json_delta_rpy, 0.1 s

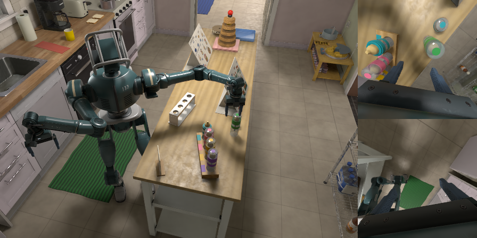R 349 -395 254, 0 -1 -100, 16 -99 1, 110. L 320 659 224, 11 -3 -99, 22 98 0, 70. Base. Camera 1414 14 1297, -71 20 -67, 27 96 0

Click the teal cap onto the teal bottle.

{"left": {"position": {"x": -15.9, "y": 15.7, "z": -0.1}, "rotation": {"roll": -0.1, "pitch": 0.0, "yaw": 3.5}}}
